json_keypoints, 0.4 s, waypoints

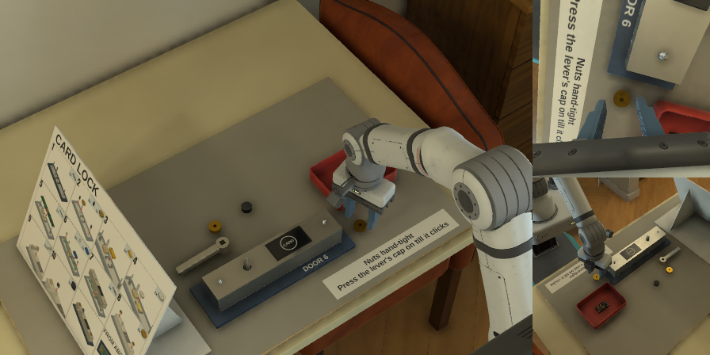R 549 16 841, -1 0 -100, 89 46 -1, 40. Camera -289 591 2261, 56 -25 -79, -45 -89 -3
{"arm": {"points": [550.4, 15.8, 960.8, 522.6, 2.3, 841.0, 575.9, 29.5, 840.6]}}

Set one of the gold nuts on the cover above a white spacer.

{"arm": {"points": [550.8, 15.8, 941.6, 523.1, 2.2, 821.8, 576.4, 29.5, 821.3]}}
